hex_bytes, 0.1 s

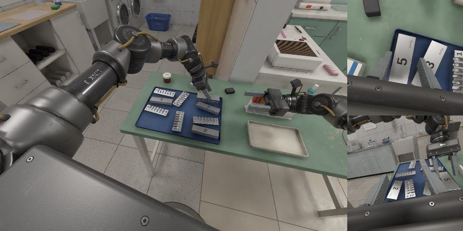R 307 402 408, -99 0 13, 13 0 99, 68. L 186 504 562, 53 84 -11, -21 0 -98, 52. Camera 564, 0 78 63, 100 0 0

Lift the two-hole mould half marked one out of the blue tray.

8008008008008008006238298E679081B8017DE868
